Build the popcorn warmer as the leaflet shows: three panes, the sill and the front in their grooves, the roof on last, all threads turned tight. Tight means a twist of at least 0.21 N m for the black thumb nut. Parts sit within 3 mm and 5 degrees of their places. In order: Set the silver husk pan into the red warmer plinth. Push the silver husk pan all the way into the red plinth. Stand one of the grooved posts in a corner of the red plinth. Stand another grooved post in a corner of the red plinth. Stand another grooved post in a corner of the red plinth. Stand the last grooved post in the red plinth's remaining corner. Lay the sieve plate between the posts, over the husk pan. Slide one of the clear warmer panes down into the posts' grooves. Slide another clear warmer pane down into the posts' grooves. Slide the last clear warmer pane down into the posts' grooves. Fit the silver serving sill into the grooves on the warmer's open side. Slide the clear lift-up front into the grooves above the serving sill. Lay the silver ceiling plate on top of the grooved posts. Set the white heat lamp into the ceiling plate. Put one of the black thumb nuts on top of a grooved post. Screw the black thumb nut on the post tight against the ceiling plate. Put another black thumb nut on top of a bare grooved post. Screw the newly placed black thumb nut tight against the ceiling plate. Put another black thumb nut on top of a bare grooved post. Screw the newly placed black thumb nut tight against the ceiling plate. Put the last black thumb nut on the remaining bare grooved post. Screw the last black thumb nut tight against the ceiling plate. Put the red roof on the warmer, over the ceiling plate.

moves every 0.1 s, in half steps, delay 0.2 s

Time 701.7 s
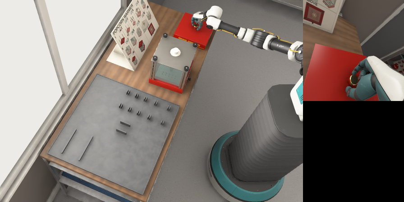C559 R606881616500600500442500581019t515524624i515571625m506544574r490540566l479540559e686834548

Rt500504500i500496500
Rt500504500i500496500
Rt500504500i500496500
Rt500504500i500496500
Rt500499500i500495500
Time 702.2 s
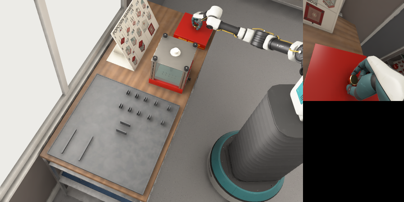C559 R606881616500600500442500581011t515529624i515565625m507544574r490540566l479540559e686834548

Rt501507498i501493498
Rt502519493i503482493m500500497r500500497l500500498
Rt503530488i505473487
R503490497t503530487i505472487m500500497r500500497l501500497
R503482497m500500497r500500497
R503474497t503529488m500500497r500500497l501501498
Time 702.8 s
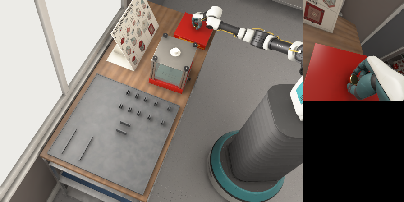C559 R606882617500600500442500581005t515532623i516560624m507544572r490540563l479540557e687834548

R503464497m500500497r500500497l500500498
R503458497m500500497r500500497l500500498
R503460497
R503470497m500500497r500501497l500501498
hold
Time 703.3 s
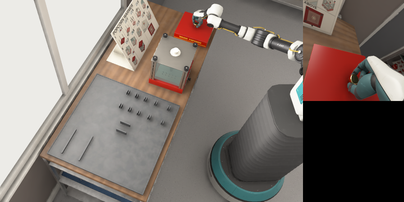C559 R606876616500600500442500581004t515533623i516561624m507544567r490540559l479540554e688832551

R503488497m500500497l500501498
hold
Rm500501498r499501499l500501499
hold
hold
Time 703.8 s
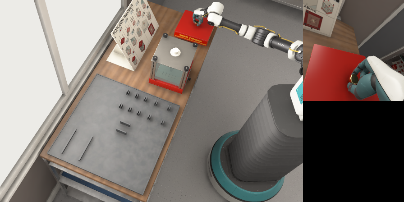C559 R606874617500600500442500581005t515533623i516561624m507545563r490541557l478542551e688831551

Rr500502499
R504490496
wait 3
R503478497
R502460493
R496434484
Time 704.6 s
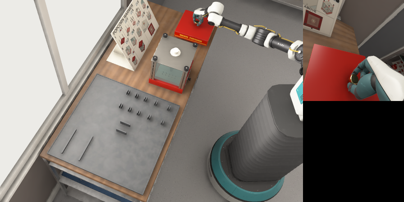C559 R606873616500600500442500581005t515533623i516561624m507545563r490543556l478542551e688831551

R491416473t505527488
R483398458
R476388443
R471384431
R467390427500498500500
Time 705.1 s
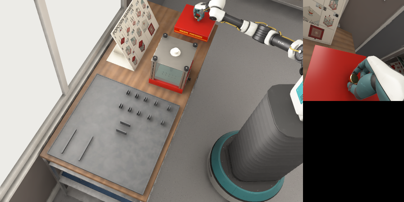C559 R602852609500600500442500581004t517534623i516561625m507545563r490543556l478542551e687827553

R465394423t502526490i505472487
R463396420501498501500
R460402414
R457408408500498500500
R455414402500498500500
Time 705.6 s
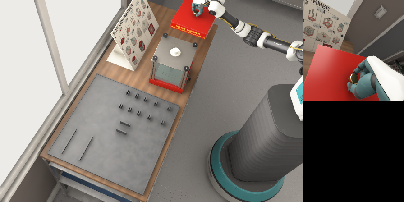C559 R592827589499600501441499581004t517534623i515561625m507545563r490543556l478542551e668825543

R453424398
R452436394501498501500
R449448391
R449464391501498501500
R447480388
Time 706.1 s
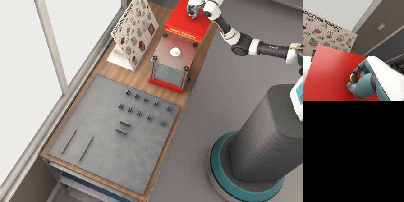C559 R579810563498600502440498580004t517534623i515561625m507545563r490543556l478542551e647818520

R447498388501496501500
R449512391
R455524402
R463530420t502526489
R475530444
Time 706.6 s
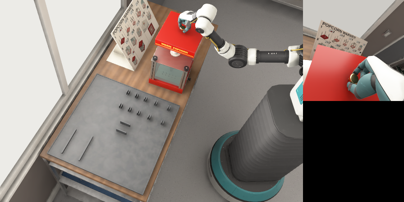C559 R565812535498600502438497578004t517534623i515561625m507545563r490543556l478542551e639816498

R488524464
R498514483500498503500
R502506493
R503500497
R503494497500500500500
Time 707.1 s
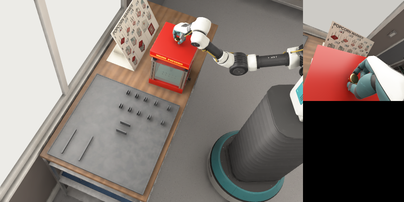C559 R561819527497600502437496578004t516534623i515561625m507545563r490543556l478542551e639820492

hold
Rt501525489i506471486
hold
hold
R504494499499498501500
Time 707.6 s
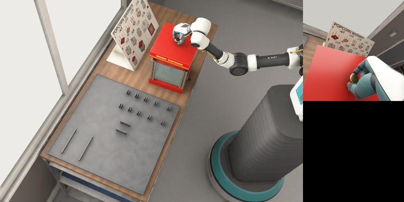C559 R561819527497600502437496578004t516534623i516561625m507545563r490543556l478542551e639820492

R504498499
R504502499498496504500
R506504497497494506500
R506504497496492507500
R506502497497494506500
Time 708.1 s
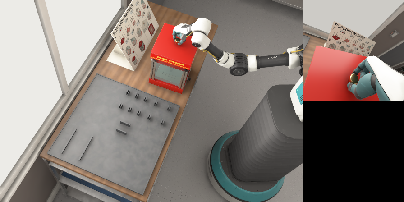C559 R561821527495600500435496576004t515534623i516561625m507545563r490543556l478542551e641822493

R504500499498496504500
hold
hold
hold
R502494496
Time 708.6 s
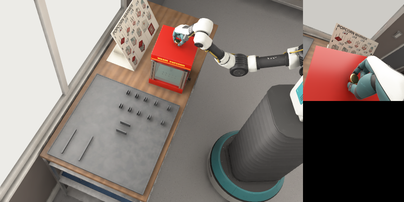C559 R561822527492600498433496574004t515534623i516561625m507545563r490543556l478542551e642825494

R502494496500502500500
R502496496499504501500
R502498496499504501500
R503502494
R504506496
R503506497
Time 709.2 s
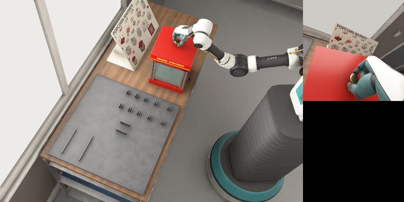C559 R560823527491600498435496575004t515534623i516561625m507545563r490543556l478542551e642826494

R501504499
hold
R504496499
hold
hold
